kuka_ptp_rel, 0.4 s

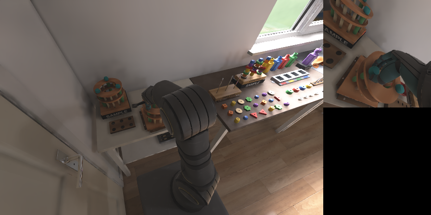R joints -32 13 -27 121 -19 12 35, 501 37 168, -1 2 -100, 98 -18 -1, 20, tips 11 22 104, 20 53 105, 5 55 106. Torso joints 574. Base. Camera 13 132 743, 61 -22 -76, -34 -94 0

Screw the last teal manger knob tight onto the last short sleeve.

PTP_REL {A1 -11.61, A2 12.85, A3 -7.61, A4 -12.61, A5 1.88, A6 26.02, A7 38.96}
GRIP(5.3)
